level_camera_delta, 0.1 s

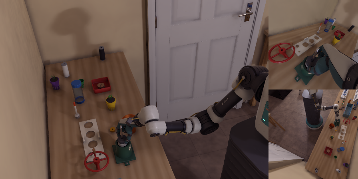R -115 1147 1004, -29 92 -26, -65 0 76, 27, tips 14 18 124, 14 74 125, 7 45 63, -10 43 56, -22 41 51. Base. Camera 2097, -3 64 77, 100 5 0

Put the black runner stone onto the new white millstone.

R500501500500500500504t500496500i500504500m500500500r500500500l500500500 B500500500
